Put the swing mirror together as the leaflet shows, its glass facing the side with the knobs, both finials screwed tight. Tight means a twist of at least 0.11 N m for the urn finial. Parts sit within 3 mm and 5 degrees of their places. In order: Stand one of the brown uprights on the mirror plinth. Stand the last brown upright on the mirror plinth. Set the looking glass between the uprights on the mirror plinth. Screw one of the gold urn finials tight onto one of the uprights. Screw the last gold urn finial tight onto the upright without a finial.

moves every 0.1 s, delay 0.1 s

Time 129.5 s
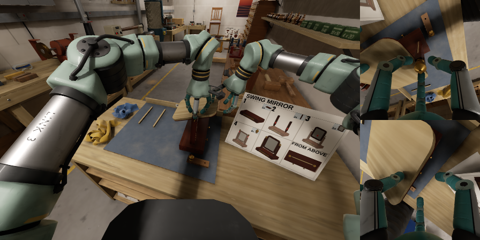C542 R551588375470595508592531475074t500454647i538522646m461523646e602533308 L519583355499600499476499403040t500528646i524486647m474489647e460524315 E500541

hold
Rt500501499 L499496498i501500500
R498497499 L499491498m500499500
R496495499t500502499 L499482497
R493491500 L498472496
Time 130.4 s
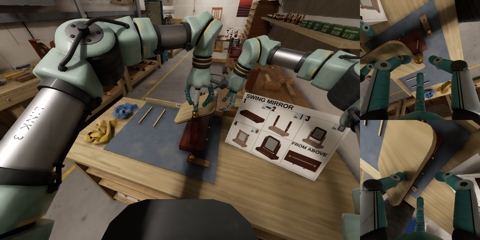C542 R548584376470595508592531476073t500455646i538522646m461523646e598530309 L519569352499600500476499403044t500530646i526485647m474485647e461513310 E500541

R480488503 L469463484500489500500
R480490504 L454476486500483500500
R480492504 L442487489500477500500
R481494504t500500501 L434494491500473500500
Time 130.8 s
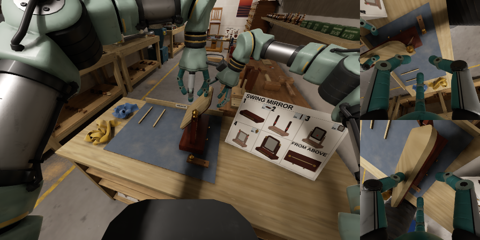C542 R541580378470595508592531475073t500456646i538522646m461523646e592529312 L508557348499600500491500400044t500530646i526485647m474485647e447506307 E500541

R483495503 L432497492500472500500
R485497502 L431499491500472500500
R487498501 L431499491500471500500
R487499501 L430499491500471500500
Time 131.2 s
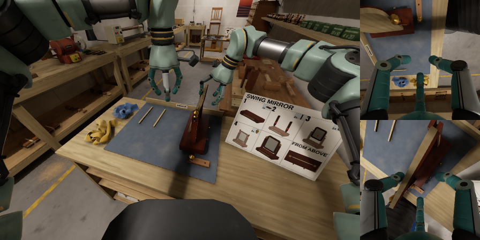C542 R537579379470595508592531475073t500455647i538522646m461523646e589528313 L488556345500600500520500402044t500530646i526485647m474485647e430505304 E500541

R488497501 L431499492500471500500
R489493501 L431499492499472500500
R491486500 L431499492499471501500
R493476497 L431499492500471501500
